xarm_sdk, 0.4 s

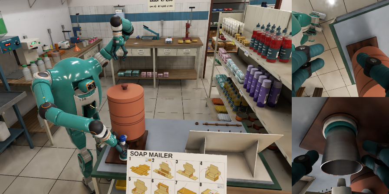R 640 -112 891, 14 48 -87, -97 25 -1, 61, tips 0 -40 145, 12 38 146, -12 38 147. L 316 196 1291, 0 0 -100, 97 25 0, 46, tips 0 32 146, 12 -31 147, -12 -31 146. Base. Camera 1331 -601 1666, -62 63 -47, 73 69 -4
right.set_servo_cartesian([639.8, -111.8, 891.4, -179.3, 30.1, -104.4])
right.set_gripper_position(411)
right.move_thumb(0.0, -39.7, 145.1)
right.move_index(11.5, 38.4, 146.3)
right.move_middle(-11.5, 38.3, 146.7)
left.set_servo_cartesian([315.6, 196.1, 1290.8, -179.9, -0.3, 104.3])
left.set_gripper_position(307)
left.move_thumb(0.0, 31.8, 145.8)
left.move_index(11.5, -30.9, 146.7)
left.move_middle(-11.5, -30.9, 146.4)
base.move(0.0, 0.0, 0.0)

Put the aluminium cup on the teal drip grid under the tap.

right.set_servo_cartesian([624.6, -168.2, 921.5, -179.6, 31.3, -104.4])
right.set_gripper_position(415)
right.move_thumb(0.0, -40.0, 145.1)
right.move_index(11.5, 38.5, 146.3)
right.move_middle(-11.5, 38.7, 146.7)
left.set_servo_cartesian([315.6, 195.8, 1290.8, -179.9, -0.3, 104.3])
left.set_gripper_position(311)
left.move_thumb(0.0, 32.4, 145.8)
left.move_index(11.5, -31.1, 146.7)
left.move_middle(-11.5, -31.0, 146.3)
base.move(-0.1, 0.2, 0.0)
